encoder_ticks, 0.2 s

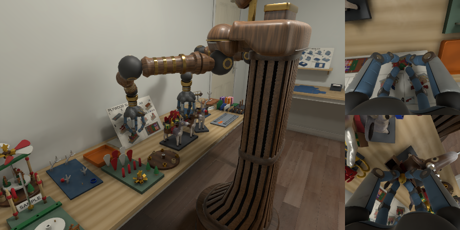R joints 14 92 -109 126 80 -73 15, 410 71 179, 0 0 -100, -14 99 0, 29, tips 0 -24 179, 23 0 178, 0 24 179, -24 0 179. L joints 59 92 -117 105 85 -64 -4, 628 374 112, -1 0 -100, -65 76 0, 34, tips 0 27 178, 27 0 179, 0 -26 178, -26 0 179. Torso joints 390. Base. Camera -379 1232 711, 58 -73 -35, -79 -61 -2
2202,3096,804,3481,2958,1214,2224,29,0,-24,179,23,0,178,0,24,179,-24,0,179,2724,3096,718,3239,3017,1324,2002,34,0,27,178,27,0,179,0,-26,178,-26,0,179,390,0,0,2048

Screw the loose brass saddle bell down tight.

2202,3095,804,3483,2957,1213,2224,29,0,-24,179,25,0,179,0,24,179,-24,0,179,2725,3097,718,3239,3017,1324,2003,34,0,27,178,27,0,178,0,-27,179,-26,0,179,390,0,0,2048
